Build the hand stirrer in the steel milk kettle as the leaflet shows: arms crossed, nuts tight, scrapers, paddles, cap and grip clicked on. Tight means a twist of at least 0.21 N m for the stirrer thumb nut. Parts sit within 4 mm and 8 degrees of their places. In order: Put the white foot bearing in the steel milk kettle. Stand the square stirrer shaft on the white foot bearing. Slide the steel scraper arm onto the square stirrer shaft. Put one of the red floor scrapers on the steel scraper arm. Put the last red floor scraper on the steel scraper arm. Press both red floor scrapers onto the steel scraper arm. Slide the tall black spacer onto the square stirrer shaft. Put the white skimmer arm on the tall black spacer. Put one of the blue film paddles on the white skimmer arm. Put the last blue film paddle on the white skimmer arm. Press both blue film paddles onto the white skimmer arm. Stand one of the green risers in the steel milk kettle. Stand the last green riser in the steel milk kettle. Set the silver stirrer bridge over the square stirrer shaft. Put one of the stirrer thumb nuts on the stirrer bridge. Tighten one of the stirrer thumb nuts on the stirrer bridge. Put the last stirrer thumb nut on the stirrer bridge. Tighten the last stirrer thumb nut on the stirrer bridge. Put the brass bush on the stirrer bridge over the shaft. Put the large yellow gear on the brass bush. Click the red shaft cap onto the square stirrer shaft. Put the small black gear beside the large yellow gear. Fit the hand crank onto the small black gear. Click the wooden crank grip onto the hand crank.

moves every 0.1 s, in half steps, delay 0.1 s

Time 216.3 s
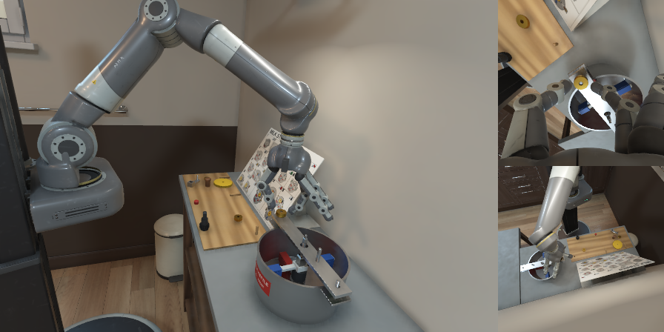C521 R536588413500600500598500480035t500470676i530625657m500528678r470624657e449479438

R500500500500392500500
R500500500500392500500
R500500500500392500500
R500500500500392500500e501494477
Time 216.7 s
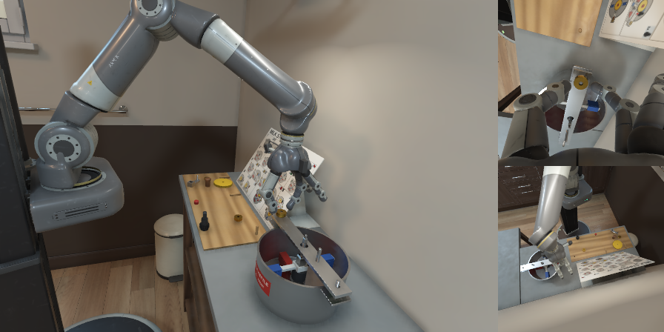C521 R536588413501600500574500568035t500470676i530625657m500528678r470624657e448475427

R500500500500394500500
R500500500500394500500
R501500498500396500500
R501500498500398500500
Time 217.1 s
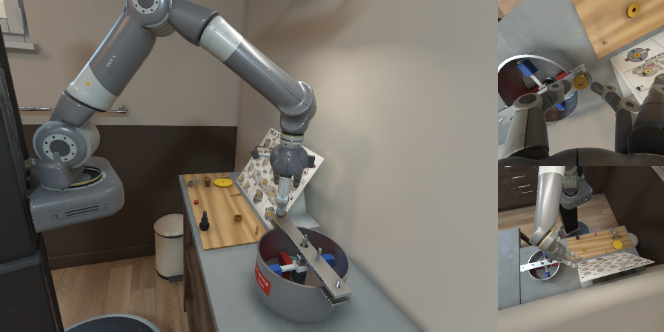C521 R536588413500600500501500600035t500470676i530625657m500528678r470624657e448474422

R500504500500398500500
R500508500500396500500
R500512500500398500500
R500512500500416500500
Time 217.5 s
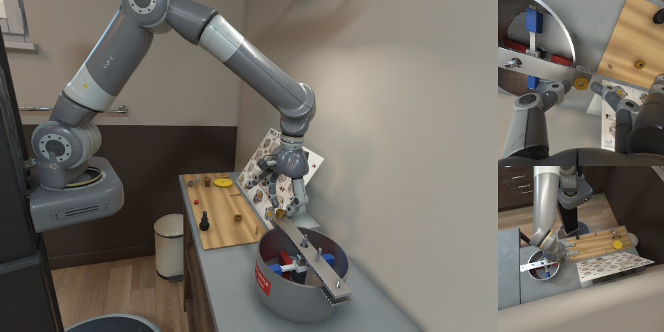C521 R536590413500600500429500570035t500470676i530625657m500528678r470624657e449474416

R500510500500440500500
R499506502500466500500
hold
hold
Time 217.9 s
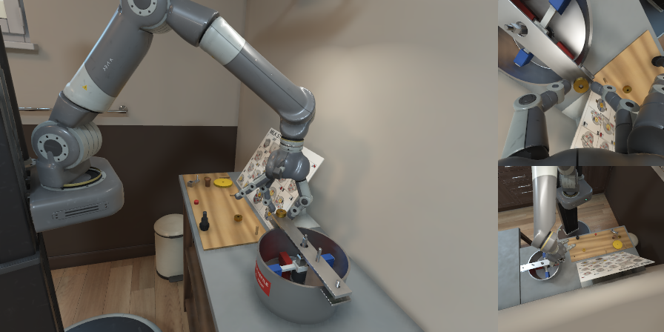C521 R536591413500600500411500546035t500470676i530625657m500528678r470624657e449474414

R500500500500506500500t500501500m500498500
R500500500500514500500t500504500m500495500
R500500500500528500500
R500500500500544500500t500504500m500495500
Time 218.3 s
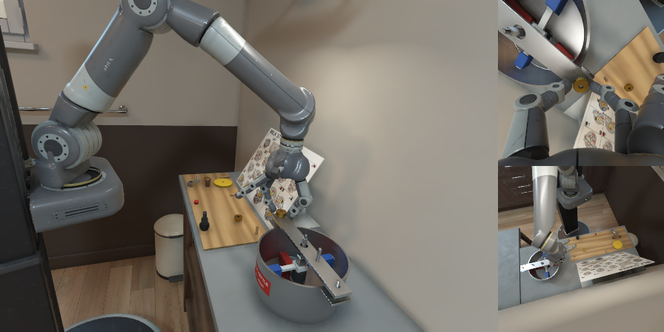C521 R536591413500600500417500556029t500472675i530625657m500525678r470624657e449474415

R498500499500570500500t500504500m500495500
R500500500500592500500t500501500m500496499
R500500500500602500500t500504499i500497503m500492497r500495504
R500500500500604500500t500508497i500493506m500486494r500493506
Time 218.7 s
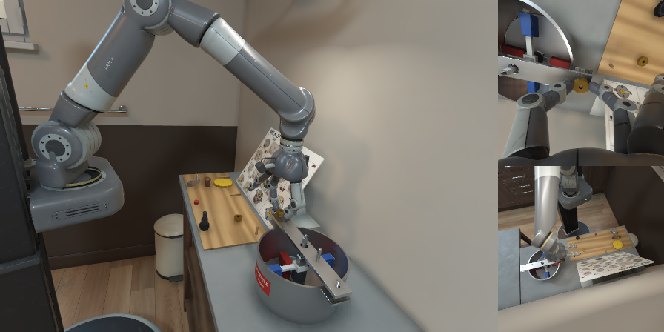C521 R536591413500600500459500591026t500474676i530625657m500523678r470624657e449474417

R500500500500604500500i500491507r500492506
R501498498500602500500t500510497i500492506m500486495r500492506
R501498498500604500500i500492506r500492506
R500498500500608500500i500492505r500492505
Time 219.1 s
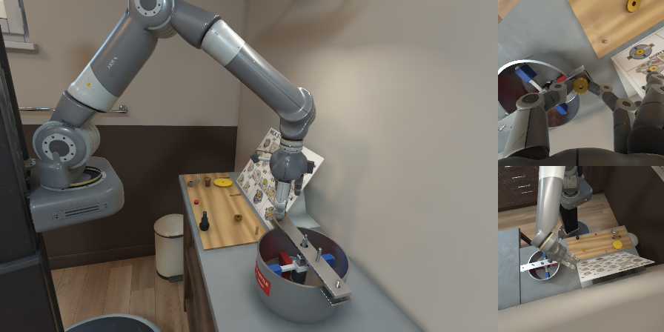C521 R536591413500600500546500589024t500475675i530614665m500522678r470614666e449475424

R498498499500608500500i500492505r500492505
R498500499500608500500i500492505r500492505e500510538
R500500500500608500500i500492505r500492505
R500498500499608502500i500492505m500485495r500492505
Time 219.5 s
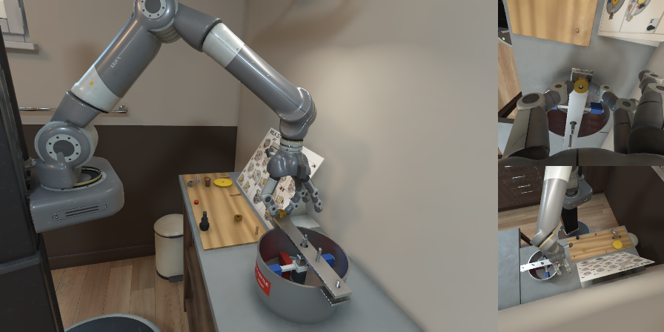C521 R536591413500600500597500525024t500475675i530604672m500522678r470604672e450477432

R498498499499608502500i500494503r500492504
R498500499500608500500
R498500499498608499500
R498500499500608500500i500497501r500498501
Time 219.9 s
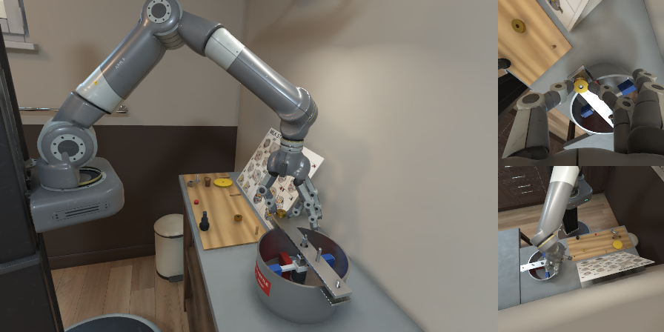C521 R536591413500600500583500445024t500475675i530598675m500522678r470596676e451480440

R500500500500608500500e505524548
R498500499500608500500
R500500500500610500500
R498500499500610500500
